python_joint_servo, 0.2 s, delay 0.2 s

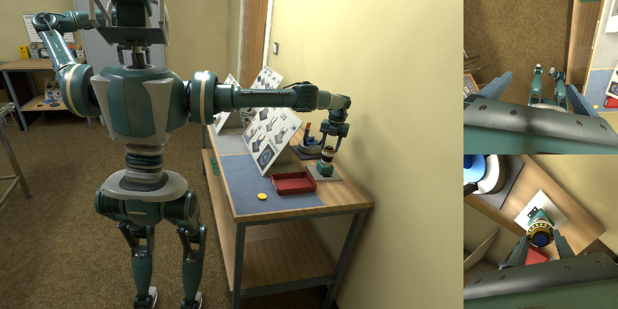R joints 48 99 -70 63 -74 74 165, 251 -731 141, 1 0 -100, -40 -92 0, 49. L joints 138 40 -108 104 -52 97 -120, 382 166 420, 0 0 -100, 0 -100 0, 110. Torso joints 423. Base. Camera -822 -365 684, 87 6 -50, 8 -100 3
right.servo_j([0.835, 1.735, -1.215, 1.093, -1.288, 1.286, 2.887])
right.gripper.move(0.049)
left.servo_j([2.416, 0.704, -1.880, 1.809, -0.903, 1.688, -2.096])
left.gripper.move(0.110)
torso.move(0.423)
base.move(0.000, 0.000, 0.000)

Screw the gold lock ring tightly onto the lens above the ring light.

right.servo_j([0.827, 1.728, -1.206, 1.083, -1.287, 1.294, 2.092])
